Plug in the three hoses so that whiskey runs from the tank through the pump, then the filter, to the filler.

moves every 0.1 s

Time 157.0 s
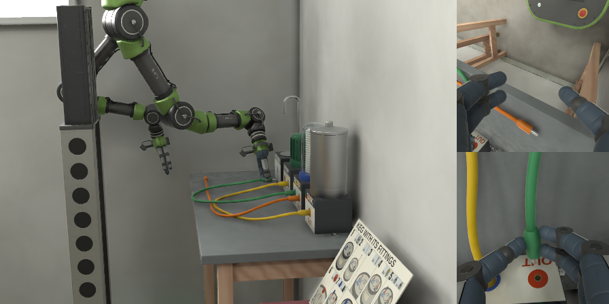C512 R534648834518598501491500600012t500485644i512514646m488513646e452580803 L432649881528586458488546588059t500538645i512463647m488462646e338565876

R515499501501498498500
R520499502
R521498502
R518499501500499499500
R515498501
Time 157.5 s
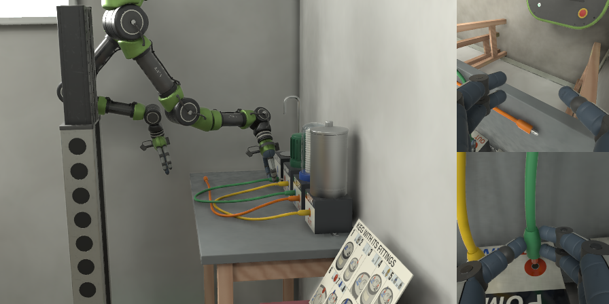C512 R541648835519598503489499599012t500485644i512514646m488513646e457576805 L432649882528586458488546588059t500538645i512463647m488462646e338565876

R509499500
hold
R501499499
Rt500520491i500479490m500480490
Rt500522489i500477488m500478489
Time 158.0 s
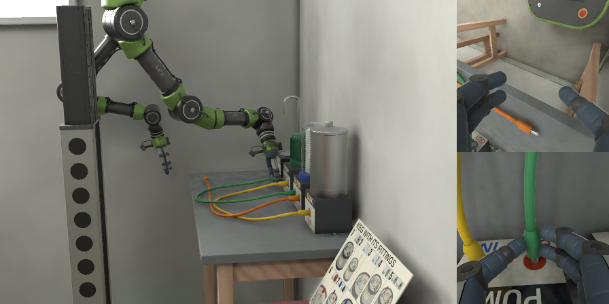C512 R543648835520598503489500599012t500485644i512514646m488513646e459575806 L432649881528586458488546588059t500538645i512463647m488462646e338565876

Rt500525487i500475487m500476487
R502499500m500476488
R506499500
R509499500t500525488
R512499500
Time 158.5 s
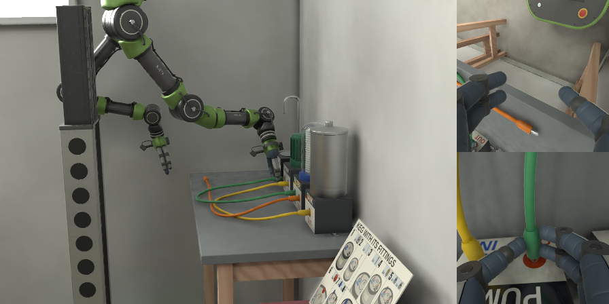C512 R545648835520598503488500599011t500485644i512514646m488513645e460574806 L432649881528586458488546588059t500538645i512463647m488462646e338565876

R514499500
R514499501
R514499501
R513499501t500527485i500477489m500478490
hold
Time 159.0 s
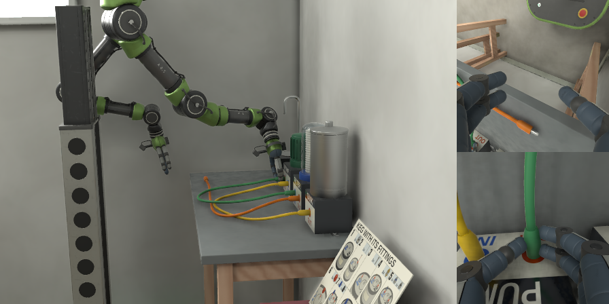C512 R546648836519598502488500599011t500486644i512514646m488513645e464571808 L431649881528586458488546588059t500538645i512463647m488462646e338565876

R509499500
R507499500
R503499500
R500499499
R498499499
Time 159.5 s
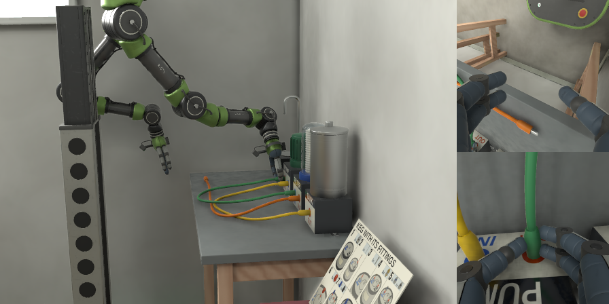C512 R546648836519598503489500599011t500486644i512515646m488513646e463572808 L432649882528586458488546588059t500538645i512463647m488462646e338565876

R497499499
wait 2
Rt500524487i500478490m500480491
Rt500519491i500483493m500484493
Rm500485494
Rt500520490i500482492m500483493
hold
Rt500516493i500485494m500486495
Rt500506498i500495498m500495498
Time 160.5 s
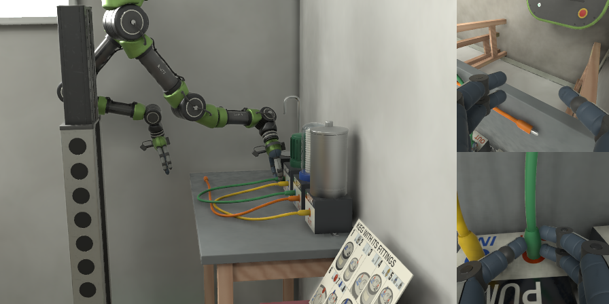C512 R546648836520598503488500599011t500486644i512515647m488514646e462573807 L432649882528586458488546588059t500538645i512463647m488462646e338564876

R499499499t500499500i500501500m500501500
Rt500498500i500502500m500502500
Rt500497500i500503500m500503500
Rt500496500i500504500m500504500
R499497500t500493501i500506500m500508500
R497491500m500506500
R492484500500499500500
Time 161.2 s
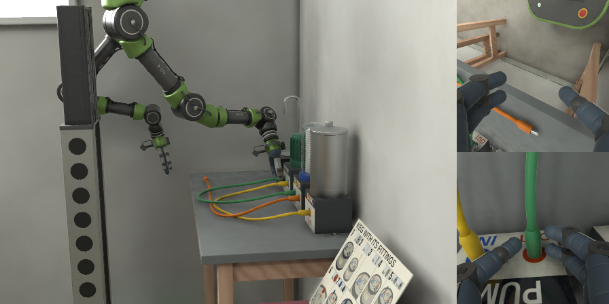C512 R546647836520598503489500599027t500478645i512522647m488522646e461573807 L432649882528586458488546588059t500538645i512463647m488462646e338565876

R482480504500494500500
R472479510500488500500
R464482516500482500500t500499500
R459485520500478500500
R457489523500476500500
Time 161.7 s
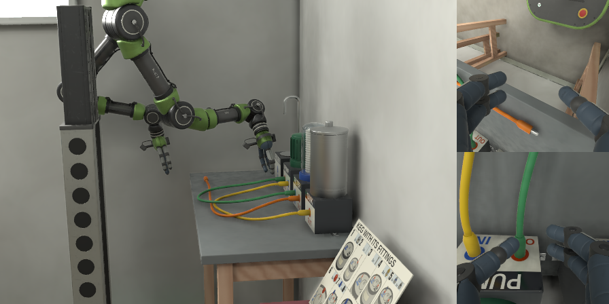C512 R537640839519598505475500597030t500476645i512523647m488523646e450581803 L432649881528586458488546588059t500538645i512463647m488462646e338564876

R457492524500475501500
R457494525499475501500
R457495525499475501500
R457496525500475500500
R457497526500475500500
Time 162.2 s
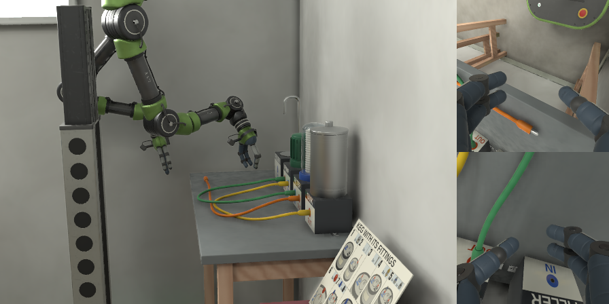C512 R518637850515598511441500581031t500476645i512523647m488523646e436586799 L432649882528586458488546588059t500538645i512463647m488462646e338565876

R457499526500475500500
R458500527500475500500
R458501527500475501500
R458501527500475501500
R458501527500475501500
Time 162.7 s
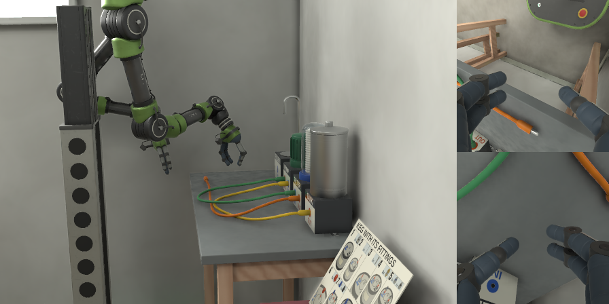C512 R502637860511598515419501558031t500476645i512523647m488523646e427589794 L432649881528586458488546588059t500538645i512463647m488462646e338565876

R458501527500475501500
R458501527500475500500
R458501527500475500500
R458501528500475501500
R459503527500475501500
